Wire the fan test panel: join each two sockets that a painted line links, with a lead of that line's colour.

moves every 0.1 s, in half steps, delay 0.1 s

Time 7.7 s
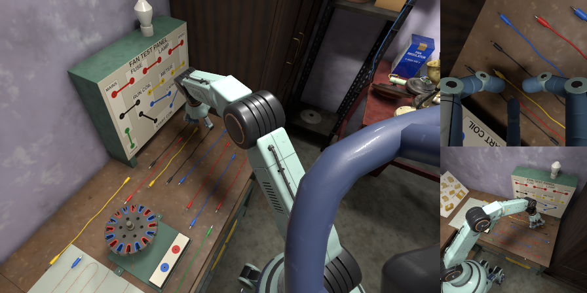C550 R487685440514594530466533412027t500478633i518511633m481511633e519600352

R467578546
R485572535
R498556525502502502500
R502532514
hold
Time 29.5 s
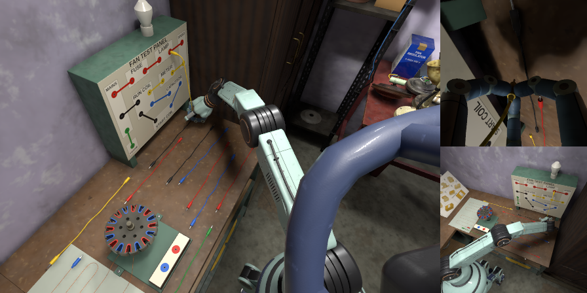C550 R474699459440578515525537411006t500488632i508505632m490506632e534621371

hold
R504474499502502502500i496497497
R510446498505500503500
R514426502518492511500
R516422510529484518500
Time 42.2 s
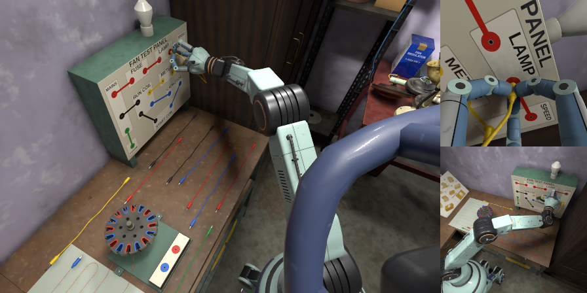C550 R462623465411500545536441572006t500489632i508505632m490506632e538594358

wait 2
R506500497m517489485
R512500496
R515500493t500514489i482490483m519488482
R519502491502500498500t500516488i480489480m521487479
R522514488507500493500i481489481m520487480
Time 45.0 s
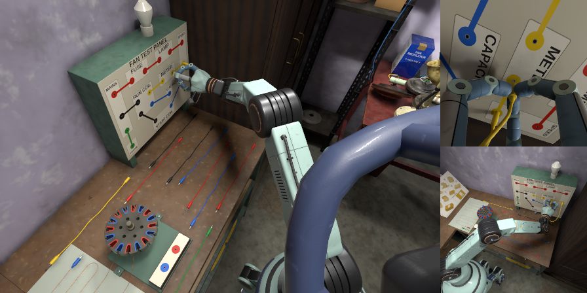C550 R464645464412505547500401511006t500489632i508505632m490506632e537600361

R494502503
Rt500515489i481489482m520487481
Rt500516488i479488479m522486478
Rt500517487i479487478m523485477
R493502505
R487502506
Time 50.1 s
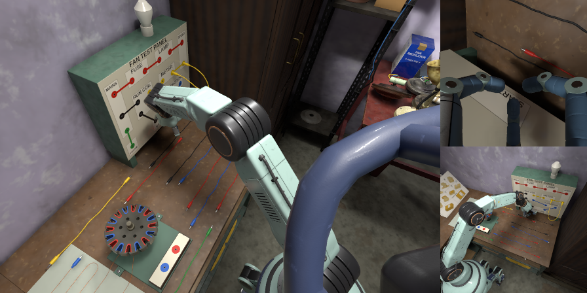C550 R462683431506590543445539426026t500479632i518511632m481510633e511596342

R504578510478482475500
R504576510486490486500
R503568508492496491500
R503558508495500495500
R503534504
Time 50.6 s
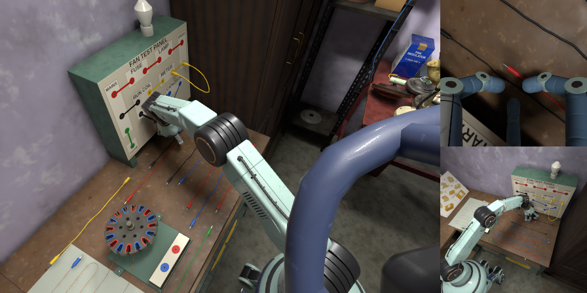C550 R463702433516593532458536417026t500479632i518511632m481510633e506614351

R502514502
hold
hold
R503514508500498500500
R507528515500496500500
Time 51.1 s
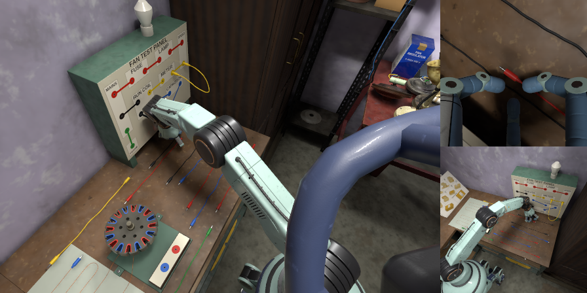C550 R464705433516593532458536417026t500479632i518511632m481510633e506616352

R509534519500496502500
R507532517500496502500
R504528510
R503522504
hold
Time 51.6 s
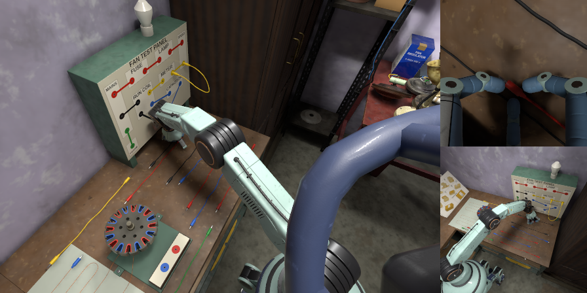C550 R465713437515593532460535416026t500479632i518511632m482510632e506621354

hold
R500504500
Rt500505500i496498500m504498500
hold
Rt500505500
Rt500499500i496498500m504498500
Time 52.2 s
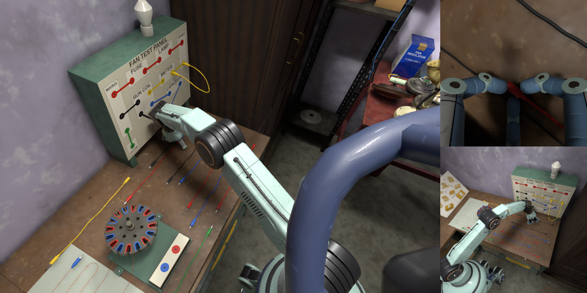C550 R465713437514593533460536416019t500483632i515509632m484508632e506621354

Ri496498500m504498500
Ri496498500m504498500
Ri496498500m504498500
Ri496498500m504498500
Rt500502499i498499499m502500499
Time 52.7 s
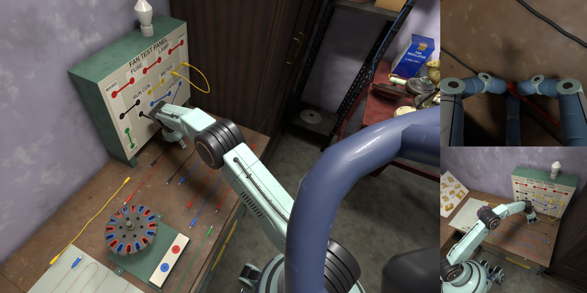C550 R465713437514593532460536416014t500481632i511506633m488506632e506621354

Rt500505498i496498497m505499497
Rm505499497
hold
Ri496498497
hold
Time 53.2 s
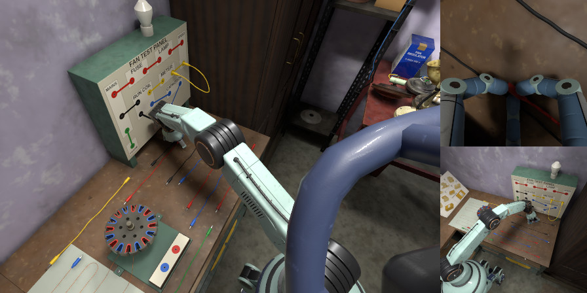C550 R465713437515593533460536416011t500484631i511506632m488506632e506621354

Ri495498497
hold
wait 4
R500490500
R500478500502498500500
R500474500506488501500
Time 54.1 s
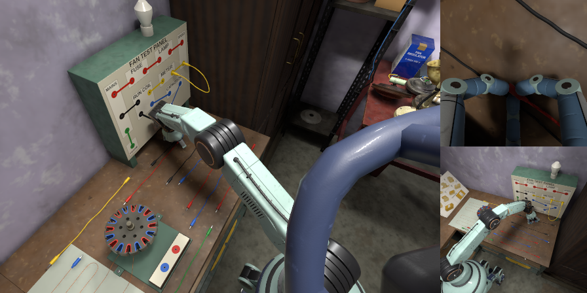C550 R465712437515593533460536416011t500484631i511505632m488506632e506620354

R502476498509476505500
R502476498513464506500
R504476497517456505500
R504476497519450507500
R504476497522448509500
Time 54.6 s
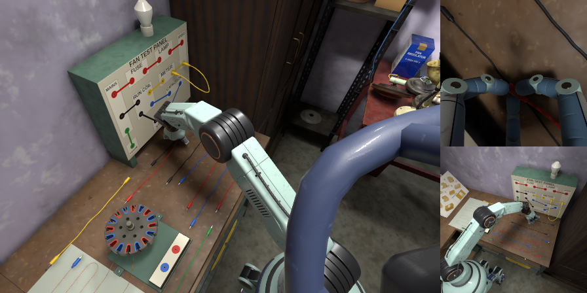C550 R465705437499589546485545412011t500485631i511505632m488506632e512603349

R504476497524450512500
R504476497525454516500
R503478495526456520500
R501480494526460522500
R498486490530460519500
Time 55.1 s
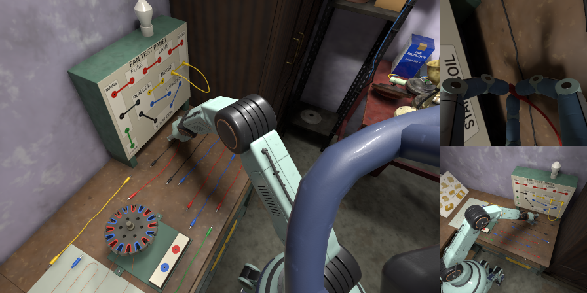C550 R465699436464574557515565425011t500485631i511505632m488506632e520593346

R496494488533458519500
R489504492535456519500
R484512499537456518500
R481516507542458521500
R478518512543460525500
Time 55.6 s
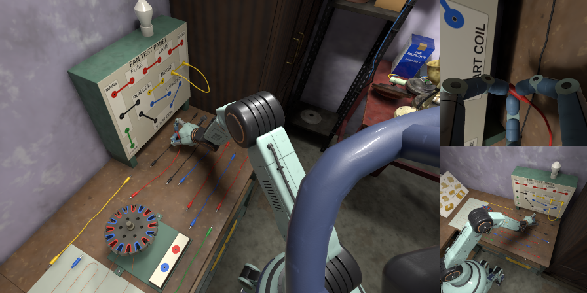C550 R461698434431546556526587459011t500485631i511505632m488506632e523600355

R478518512540466524500
R476518512536472522500
R472518515525482516500
R472518515511492508500
R481510509t500502499
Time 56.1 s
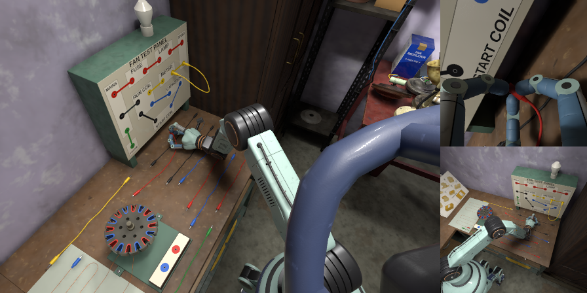C550 R454702437413517546515599493011t500485631i511505632m488506632e523619365

hold
R500500500500500500500
hold
hold
hold
R489500506t500503499i494497497m506497497
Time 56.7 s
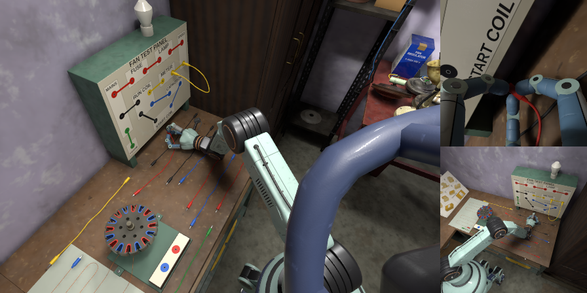C550 R452703438412516545515599493011t500485631i511505632m488506632e523620366

R478500512t500506497i490495494m510495494
R474500514t500508495i488494491m513494491
R478498514500500502500i487494491
R487492508503500506500
R498484500506500509500
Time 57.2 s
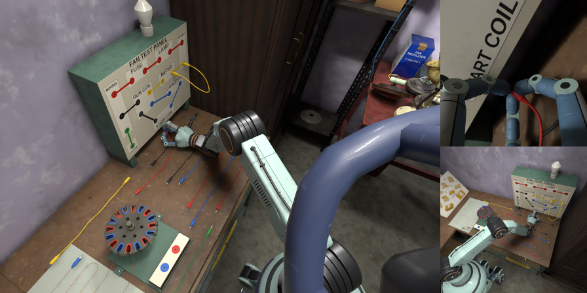C550 R447702441412514545513599494009t500486631i510504632m489505632e521623366

R504482497506500513500
R506482497506500513500
R504480497508500513500t500505497i487496491
R504478497508500513500t500503498
Rt500500501i486497490m514496491
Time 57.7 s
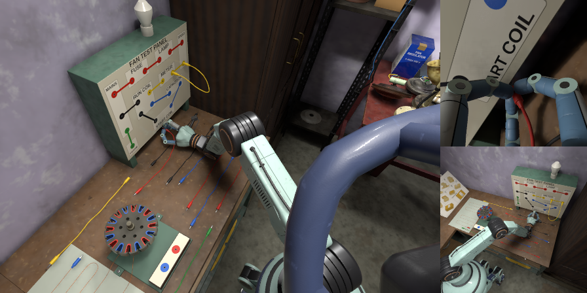C550 R448697440411501546502600500006t500491629i511503633m489504632e521625366

R504494497500500502500t500504499i485495490m514494491
R520492489496502499500
R539484479491504495500t500505498i485494490
R547454476493506495500m515494489
R541426477497504494500t500505497
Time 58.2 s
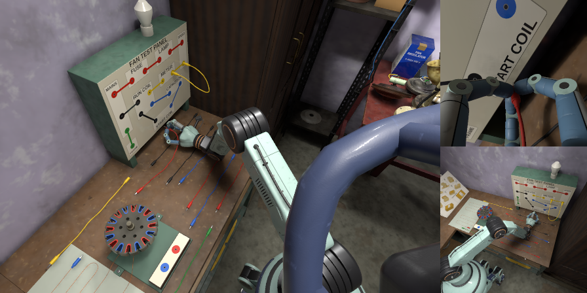C550 R455692437413504548503600496006t500491630i510504633m488504633e524615364

R524398486503498491500m516494490
R510382496508494489500
R504374499514492486500
R502372500517492483500
R502370500519492483500
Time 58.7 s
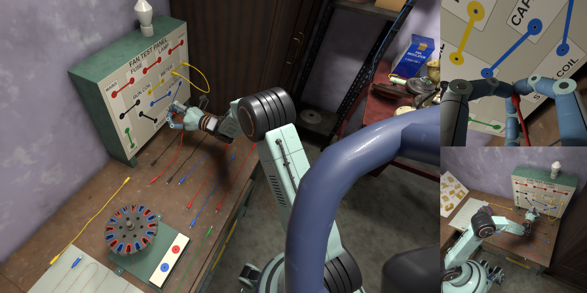C550 R459661435412510546514599506005t500491630i510504633m489504633e531590351

R505372505521492482500
R514384526524496484500t500504498i486494490m514495490
R526396548524500484500
R538416571524504486500
R543432588524506488500i486495490
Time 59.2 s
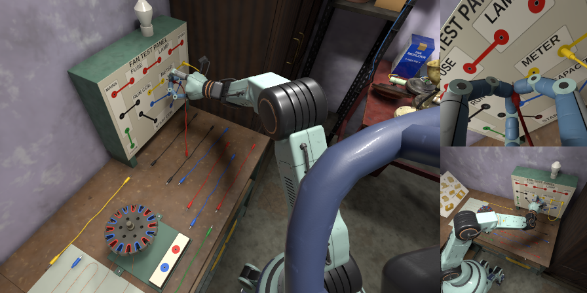C550 R464631444413514547529592528006t500491630i510503634m489504633e539579343

R532454586521506492500i487495491m513495491
R516468574518504497500
R497484553512502500500
R486494539509500503500t500503498i487496491
R489498520
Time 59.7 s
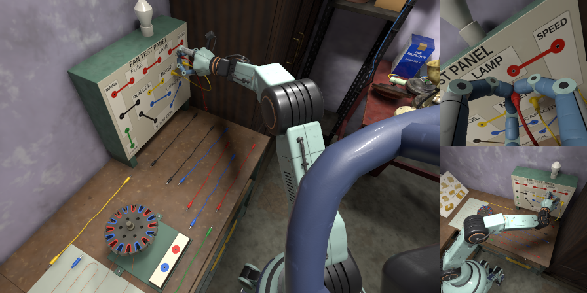C550 R467623462414510550533586540006t500491630i510503634m489504633e540587352

hold
Rm513496492
R500500498
hold
hold
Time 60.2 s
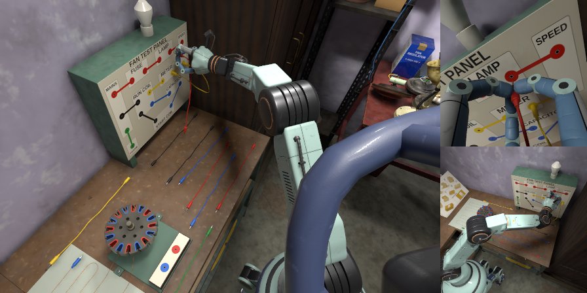C550 R467623463414509550532586540006t500490630i510503634m489504633e540588352

hold
hold
hold
hold
hold
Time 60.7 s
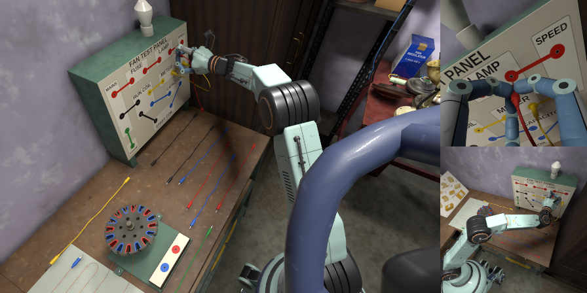C550 R467623463414509550532586540006t500490630i510503634m489504633e540588352

hold
R496500503499500496500
R492498503497500494500
R490498504497498494500
R492498503497498494500
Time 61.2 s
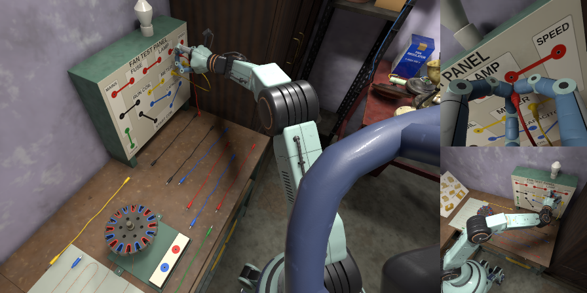C550 R465623463414512550535585539006t500490630i510503634m489503633e539588353

R491500506
R487500506
R487502508
R489500508
R494500503
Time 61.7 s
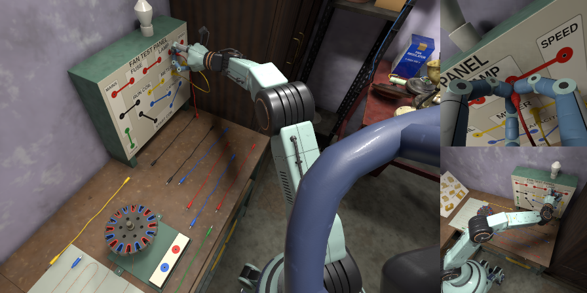C550 R463623465414514549536585538006t500490630i510503633m489503633e538590354

hold
hold
hold
hold
Rt500504497i487495491m513495491
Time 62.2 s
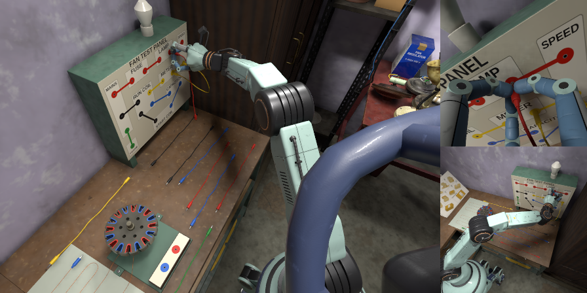C550 R463623465414514550536585538006t500490630i510503633m489503633e538590354

hold
hold
hold
Rt500505497i486495490
R494500503
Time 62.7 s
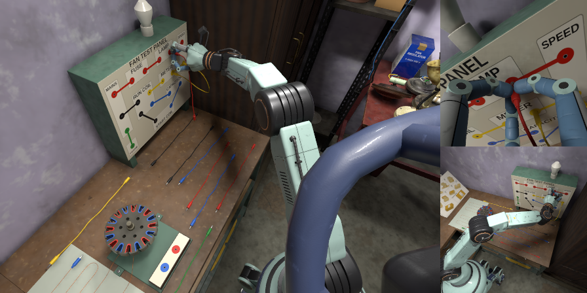C550 R462623465414514550536585538006t500490630i510503633m489503633e538590354

R493500505
R491500506
R488502504
R492502503
hold
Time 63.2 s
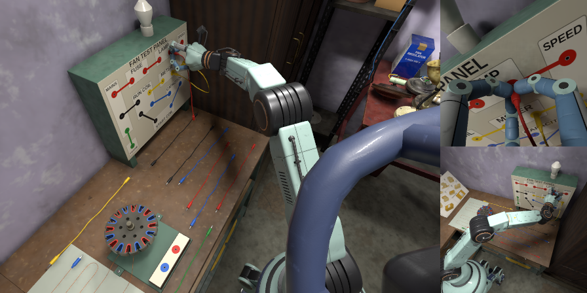C550 R461623466414514550536585538006t500490630i510503633m489503633e537591355

hold
hold
hold
hold
hold
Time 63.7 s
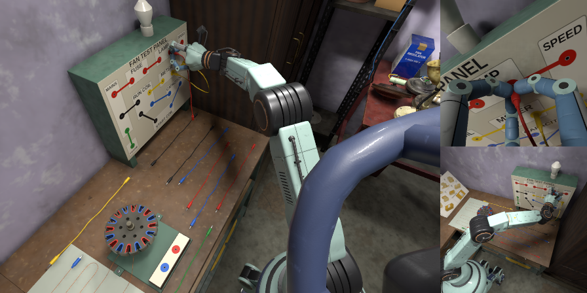C550 R461623466414514550536585538006t500490630i510503633m489503633e537591355

hold
hold
R498500500
hold
hold
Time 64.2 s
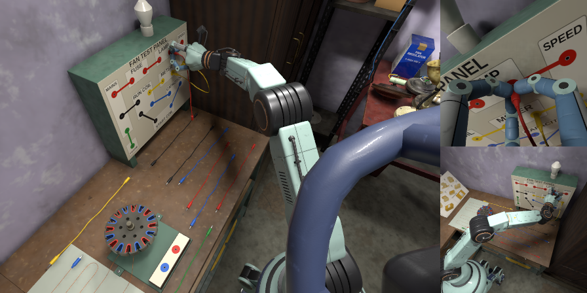C550 R461623466414514549536585538006t500490630i510503633m489503633e538591354

hold
R500500500
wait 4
R498500500t500503498i492497495m508497495
R496502501t500501500i499500500m501500500
R494502503t500498500i502501500m498501500
Rt500496500i503502500m497502500
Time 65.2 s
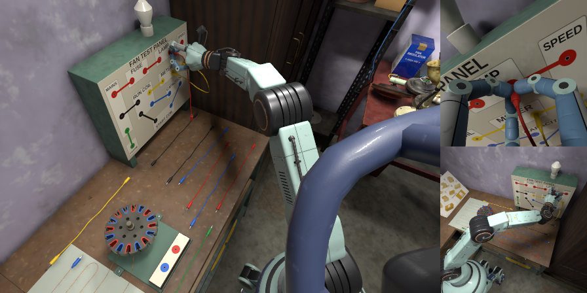C550 R461623466414514550536585539006t500490630i511503634m488503634e537591355

hold
Rt500499500
Rt500498501i503503500m498502500
Rt500497502m499503500
Ri502503499m500503499
